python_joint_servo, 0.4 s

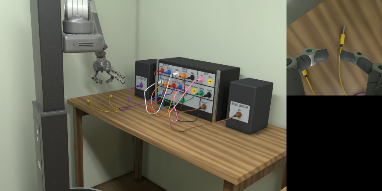R joints -71 57 -18 126 -15 -30 119, 349 386 116, 24 30 -92, 90 -42 9, 22, tips 0 -24 158, 30 125 157, 0 22 160, -30 125 157. Torso joints 988. Camera -419 -1528 599, 47 84 -27, 88 -48 3
arm.servo_j([-1.246, 0.996, -0.307, 2.193, -0.271, -0.521, 2.080])
arm.gripper.move(0.022)
arm.move_thumb(0.000, -0.024, 0.158)
arm.move_index(0.030, 0.125, 0.157)
arm.move_middle(0.000, 0.022, 0.160)
arm.move_ring(-0.030, 0.125, 0.157)
torso.move(0.988)

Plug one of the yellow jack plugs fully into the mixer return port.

arm.servo_j([-1.241, 1.035, -0.300, 2.152, -0.262, -0.515, 2.080])
arm.move_middle(0.000, 0.021, 0.160)
arm.move_ring(-0.030, 0.125, 0.156)
